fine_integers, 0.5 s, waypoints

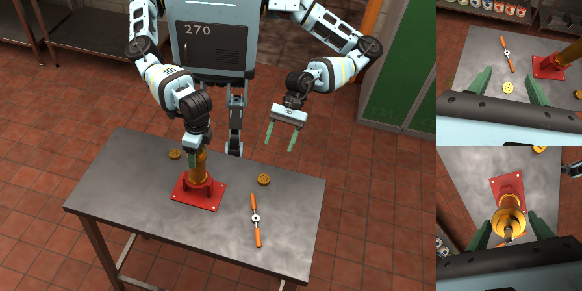R 569 20 205, 1 -1 -100, -98 19 -1, 73. L 486 271 198, 71 -22 -67, -29 -96 0, 66. Base. Camera 1328 171 1140, -65 -7 -76, -13 99 1
56877,1994,20548,20006,-24216,223,7276,48601,27055,19787,27276,-4084,12188,6604,0,0,0

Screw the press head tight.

56994,2052,20463,27719,-14766,-3,7276,48610,27043,19731,27283,-4084,12174,6604,3,10,-1
